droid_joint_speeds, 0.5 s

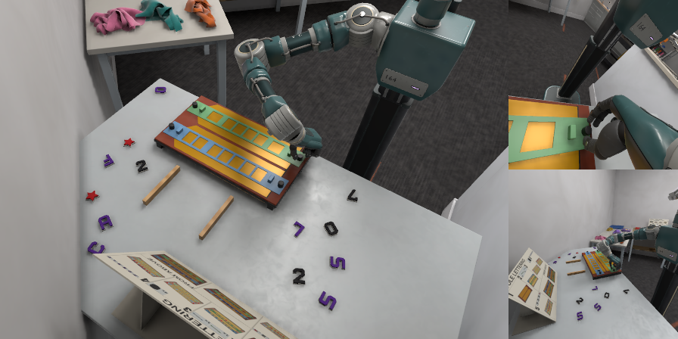R joints 58 51 -61 106 109 -102 -94, 388 -156 30, 1 0 -100, -86 51 -1, 24, tips 15 27 124, 24 66 125, 6 66 125, -10 40 66, -21 39 59. Torso joints 705. Base. Camera 1106 47 886, -54 -27 -79, -52 85 6

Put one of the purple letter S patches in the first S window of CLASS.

[0.00, 0.01, 0.01, 0.01, 0.01, -0.01, 0.01, 0.63, 0.000, -0.026, 0.004, -0.004, 0.032, 0.005, -0.001, -0.025, -0.024, 0.000, 0.000, 0.000, 0.000, 0.000, 0.000, 0.000, 0.000, 0.000, 0.000]
